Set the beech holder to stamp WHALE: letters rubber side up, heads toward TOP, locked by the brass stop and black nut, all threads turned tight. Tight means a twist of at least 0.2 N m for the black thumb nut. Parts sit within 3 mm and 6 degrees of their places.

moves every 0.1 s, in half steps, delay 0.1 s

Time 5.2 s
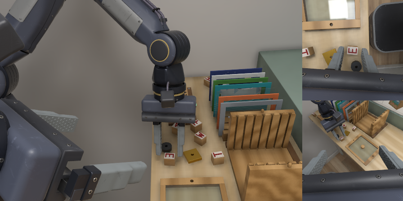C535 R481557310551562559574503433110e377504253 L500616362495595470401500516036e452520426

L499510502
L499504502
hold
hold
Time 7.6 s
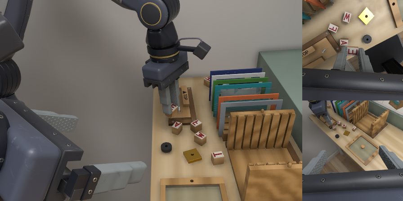C535 R480557310551562560574503433110e377504253 L503600387507600495455499411023e435504417

L507492554507420498500
L507494554505420498500
L505494553506422496500
L506494556507422494500
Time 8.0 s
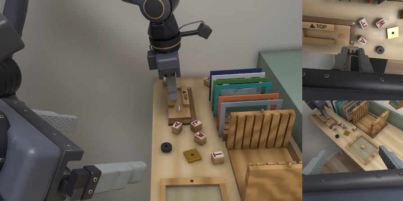C535 R481557310551562560574503433110e377503253 L505599397508600503506502400023e434503416

L507496559507422494500
L508500557509422495500
L507504559511422494500
L505506558512422492500e518506492
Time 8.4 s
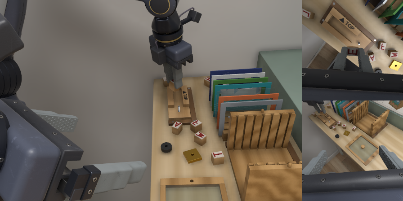C535 R480557310551562559574503433110e377503253 L507598411507599515567507426023e436503412

L506510560513422490500
L507516559513426488500
L507522552514434486500
L504526540511448487500
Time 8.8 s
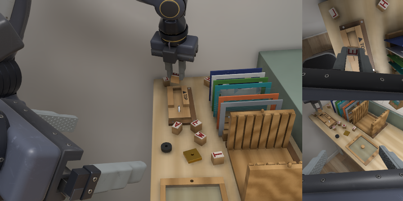C535 R480557310551562559574503433110e377503253 L508601423502597526595506470023e440504410

L502524522508468490500
L499518508504484495500
L497510501
hold
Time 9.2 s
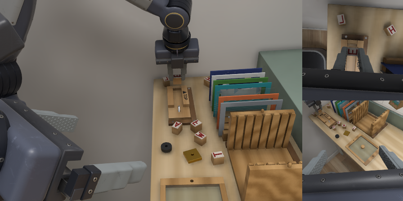C535 R480557310551562559574503433110e377503253 L509606429500595532600500497023e444506407

hold
hold
L498514499
L497528501498500499500
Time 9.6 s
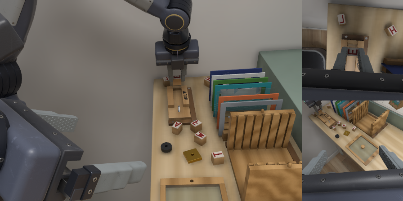C535 R480557310551562560574503433110e377503253 L509607429501595532600500497023e444507407

L497528503
L497520501
L498514499
L500514500
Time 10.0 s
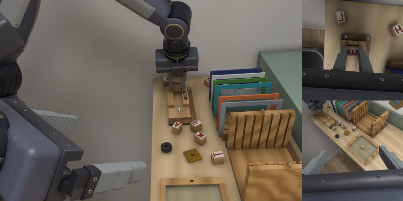C535 R480557310551562559574503433110e377503253 L509613429501595531600500498023e447508407

L499508504
L498502506
hold
L499500502
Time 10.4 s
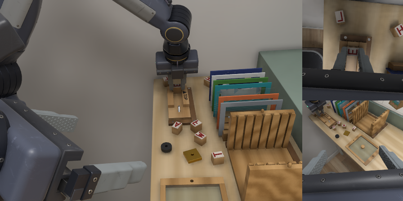C535 R480557310551562560574503433110e377503253 L509614430500595531600500498023e448509407

hold
hold
L499500502500500500511
hold
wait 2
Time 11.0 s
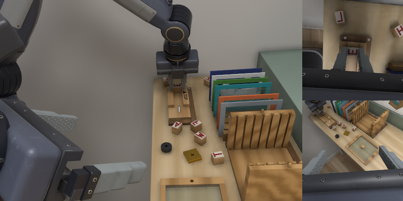C535 R480557310551562560574503433110e377503253 L509614430500595531600501498023e448509408

hold
L498498499
L497486501500504500500
L497466503499510502500
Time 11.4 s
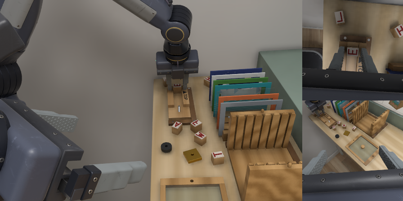C535 R481557310551562560574503433110e377503253 L509614430500595531600501497034e448509407

L493460512499526508500
L488472525499552514500
L485488533497566518500
L484492535497572518500
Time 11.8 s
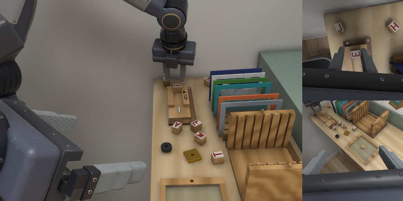C535 R480557310551562560574503433110e377503253 L507608434502595530595508469034e443507411

L484494535497574518500
L484496535499574519500
L487500534500572517497
L487502534500570517497
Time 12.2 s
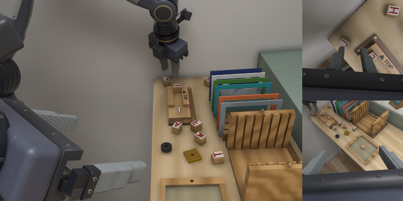C535 R480557310551562560574503433110e377503253 L504607441504596527562518424034e438506419

L486504529500560515497
L489508523500548511497
L492512514500530506500
L495518507499514502500
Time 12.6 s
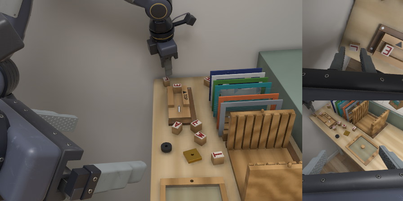C535 R480557310551562560574503433110e377503253 L502609447505597524524522406031e436507424

L497516501
hold
hold
hold
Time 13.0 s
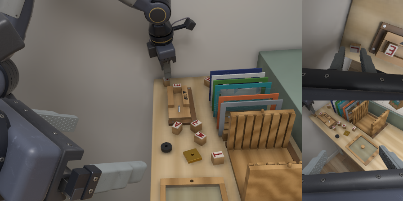C535 R480557310551562559574503433110e377503253 L502612448506597524521522405031e436508425

hold
L499512497
L501524498500498500500
L500528500
L497524501
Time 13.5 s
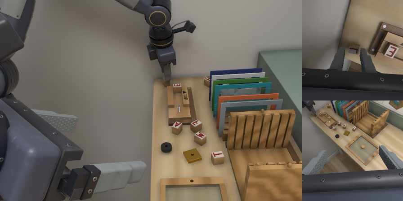C535 R480557310551562559574503433110e377503253 L502614447505597524521522405031e438509425

L496518499
L498510499
hold
hold
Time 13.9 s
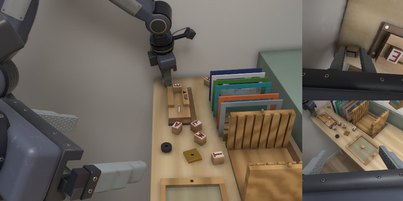C535 R480557311551562559574503433110e377503253 L502619447505597524522522405031e440510425

L498498499500500500469
hold
hold
hold
hold
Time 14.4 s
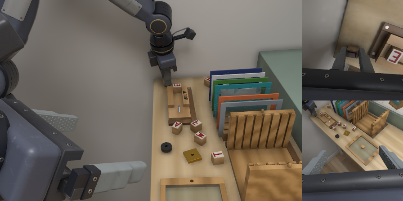C535 R480557310551562559574503433110e377503253 L502619447505597524522522405025e440510425

hold
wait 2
L497486501
L497472501500502500500
L501464498499514502500
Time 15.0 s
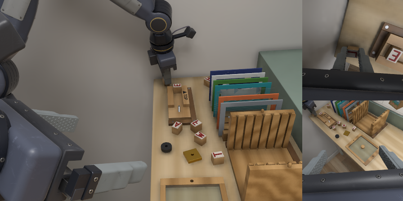C535 R481557311551562559574503433110e377503253 L502617448505597524521522405023e440510425

L500464494496526505500
L502466490495538507500
L503470486495546507500
L503474482493552506500
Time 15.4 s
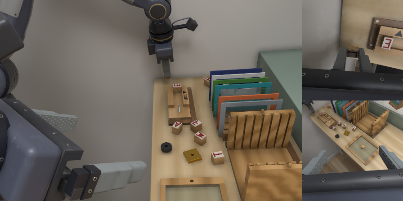C535 R480557311551562560574503433110e377503253 L503610446507598520498520402023e435508427

L504476478494556504500
L507478471494562504500
L507480466494568504500
L508484464493572502500
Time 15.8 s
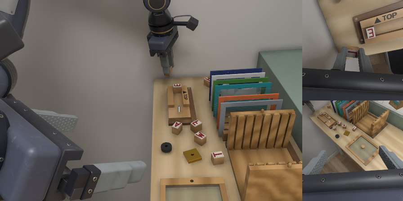C535 R480557311551562560574503433110e377503253 L504605440510599512455515412023e431507429

L508488462494574500500
L508492464494572498500
L508494464497570497500
L508498464498566495500
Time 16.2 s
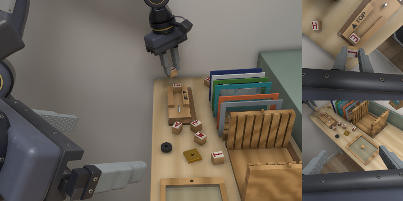C535 R481557311551562560574503433110e377503253 L506603433514599501416512448023e429508431

L508504462496562494500e503514520
L508512469497556492500
L505516476498550493500
L501518486500532496500
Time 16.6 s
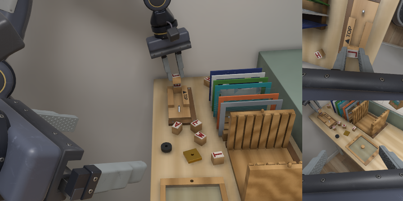C535 R481557311551562559574503433110e377503253 L509604425517598492402516491023e430510435

L500516494499514497500
L499508497499506497500
hold
hold
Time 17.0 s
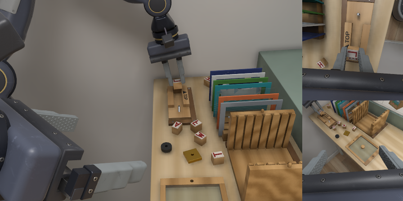C535 R480557311551562559574503433110e377503253 L509607424518598489402518502023e431512437

hold
L499512502501500509500
L499524502502500516500
L500524500502500512500
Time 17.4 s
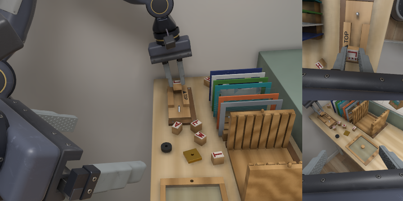C535 R480557311551562559574503433110e377503253 L509610424511599490401512502023e434514437

L498518499
L496514500
L497514501
L499508504
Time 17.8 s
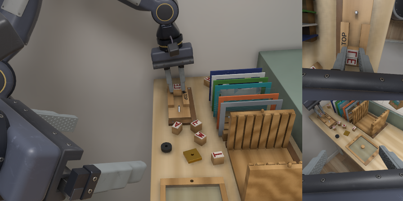C535 R480557311551562559574503433110e377503253 L509614424510599490401510502023e436515438

L500502506
hold
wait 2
L498500499500500500511
hold
